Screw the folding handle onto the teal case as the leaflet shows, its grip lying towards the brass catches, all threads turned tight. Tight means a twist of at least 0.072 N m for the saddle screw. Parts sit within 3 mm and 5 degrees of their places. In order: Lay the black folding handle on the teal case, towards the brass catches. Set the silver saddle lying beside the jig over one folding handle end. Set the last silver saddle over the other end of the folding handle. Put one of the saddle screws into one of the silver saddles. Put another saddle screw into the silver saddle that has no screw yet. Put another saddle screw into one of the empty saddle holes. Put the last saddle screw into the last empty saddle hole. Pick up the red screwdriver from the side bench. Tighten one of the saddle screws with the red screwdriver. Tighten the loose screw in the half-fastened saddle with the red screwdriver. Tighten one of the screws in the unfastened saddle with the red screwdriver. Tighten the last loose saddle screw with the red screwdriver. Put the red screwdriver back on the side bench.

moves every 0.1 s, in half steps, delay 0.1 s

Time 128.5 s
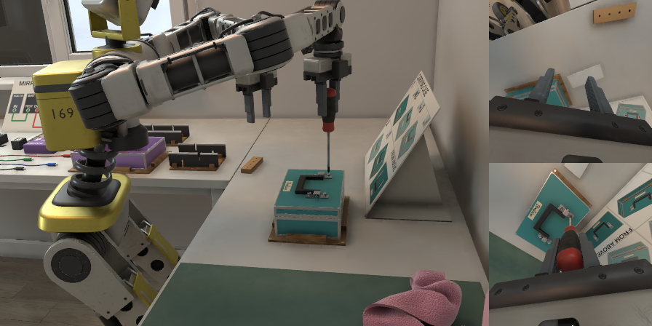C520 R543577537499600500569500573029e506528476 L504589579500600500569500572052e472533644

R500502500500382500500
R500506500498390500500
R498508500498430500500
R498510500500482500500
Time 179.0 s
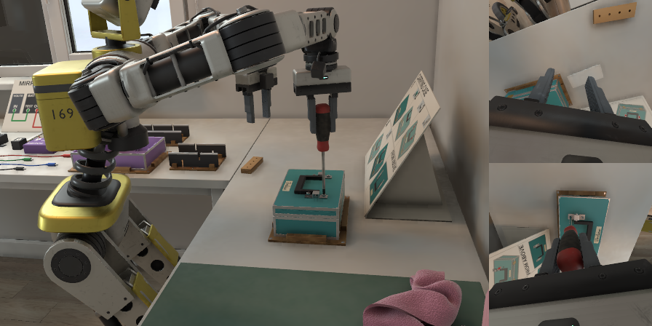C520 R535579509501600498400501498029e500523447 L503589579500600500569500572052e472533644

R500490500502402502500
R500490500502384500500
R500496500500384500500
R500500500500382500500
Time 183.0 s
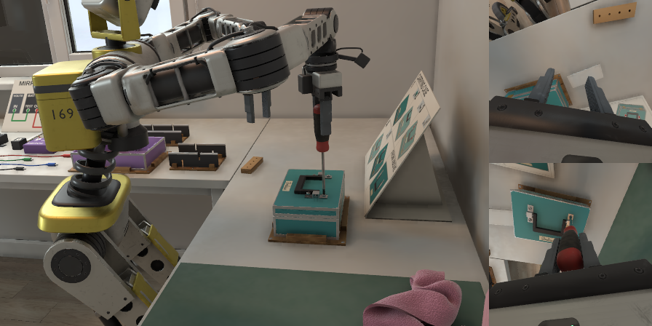C520 R535579509501600500508499400029e502530446 L503589579500600500569500572052e472533644

R500504500502620500500
R500504502502620500500
R500504502502620500500
R500504502502620500500
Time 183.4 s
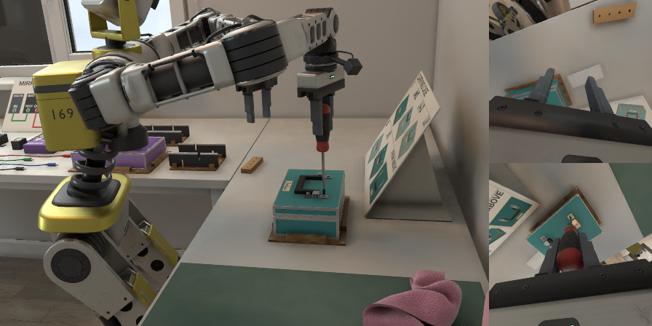C520 R535579509501600499428500430029e501526446 L503589579500600500569500572052e472533644

R500504502502612500500
R500504502502570500500
R500504500502526500500
R500504500502506500500
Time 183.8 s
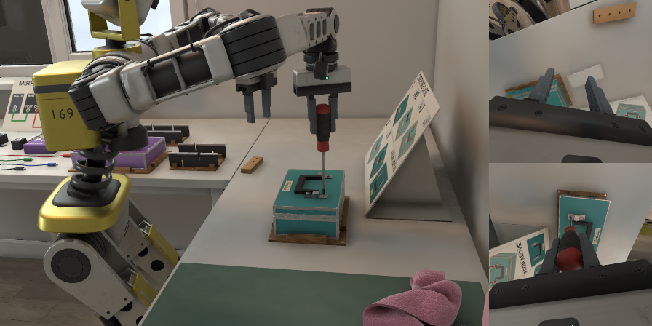C520 R535579509501600498400501496029e501524447 L503589579500600500569500572052e472533644

hold
R500504502500494500500
R500496502500452500500
R500490500502408502500
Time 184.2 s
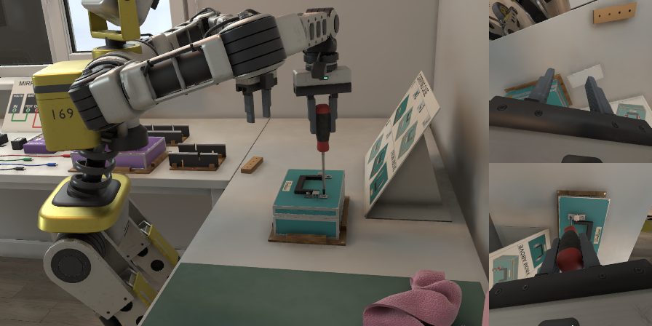C520 R535579509501600498400501496029e501524447 L503589579500600500569500572052e472533644

R500490500502386502500
R500496500500382500500e500504496
R500498500500382498500
R500500500500382498500
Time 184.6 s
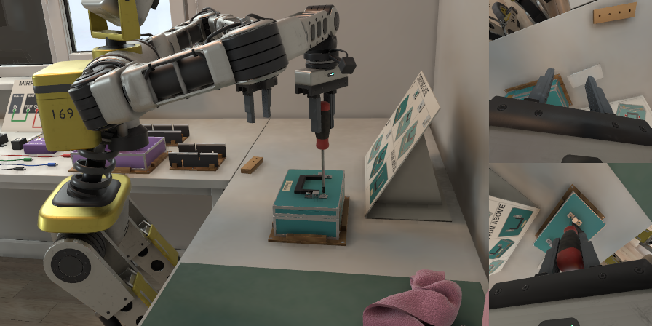C520 R535578509501600500431500428029e501526446 L504589579500600500569500572052e472533644

R498500498500382500500
R500500500500382500500
R500500500500384500500
R500500500500384500500
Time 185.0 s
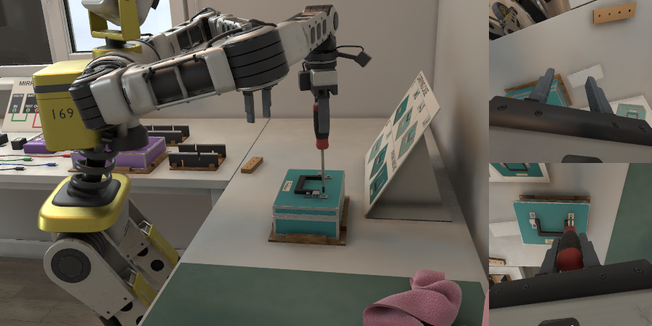C520 R535578509502600501512501401029e501529445 L504589579500600500569500572052e472533644

R500498500500382500500
R500500498500382500500
R500500500500382500500
R500500500500382500500
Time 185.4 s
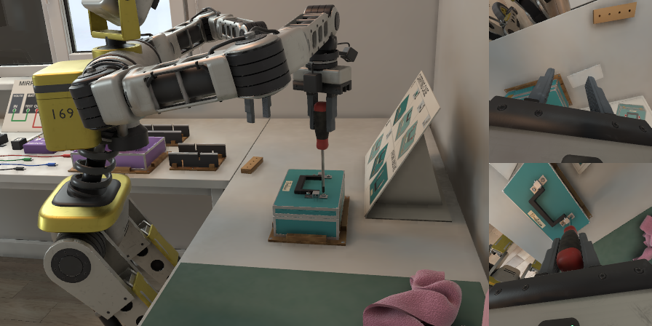C520 R535578509500600502584501445029e502532445 L504589579500600500569500572052e472533644

R500500500500382500500e502502504
R500500500498382500500
R500498500500382500500
R500500500500382500500
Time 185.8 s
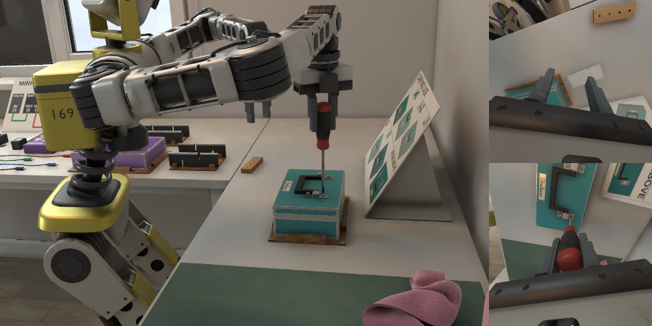C520 R535578509499600501596500530029e502533446 L504589579500600500569500572052e472533644

R502500500500382500500
R500500500500382500500
R500502500500382500500
R500504500500390500500
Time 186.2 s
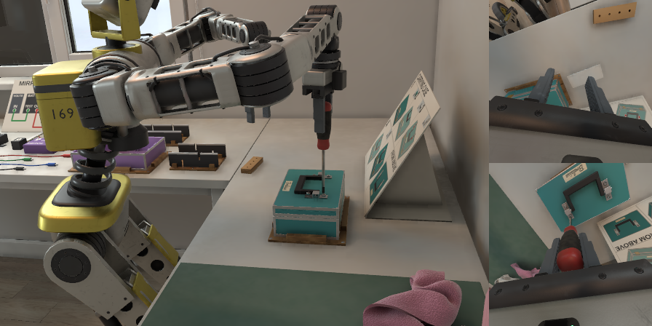C520 R535578509499600500538500592029e503536446 L504589579500600500569500572052e472533644

R500508502500430500500
R500510500500482500500
R500508500500544500500
R500506500500594500500e498490498
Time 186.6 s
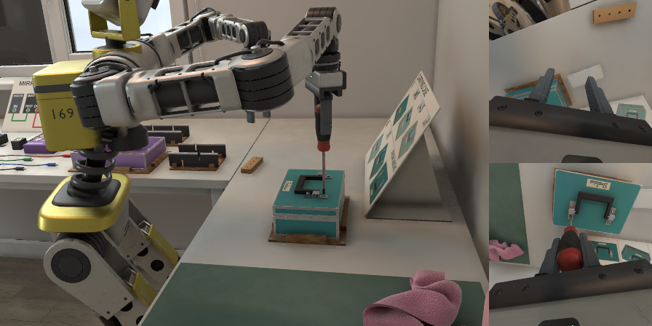C520 R535579509499600499488501599029e503537447 L504589579500600500569500572052e472533644

R500504500500616500500
R500504500502620500500
R498504500502620500500
R498504500502620500500
